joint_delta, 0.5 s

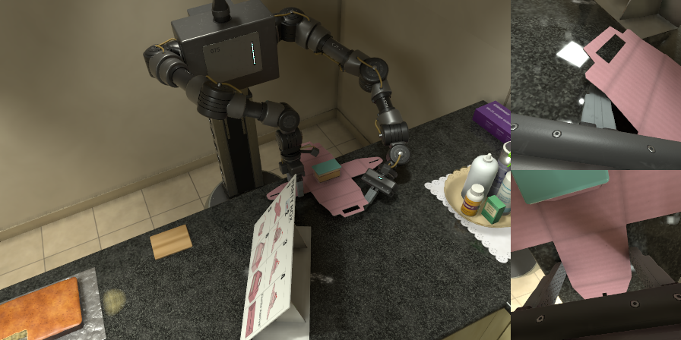R joints 97 -13 -119 74 -62 4 -90, 550 54 22, 18 0 -98, 98 -2 18, 89. L joints 74 33 -105 49 -10 42 -113, 731 229 18, 35 -79 -50, -91 -41 0, 0. Torso joints 785. Camera 1531 -329 1217, -67 17 -72, 34 93 -10

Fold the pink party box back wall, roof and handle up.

R486490493424495591443491 L500491502498499491503500
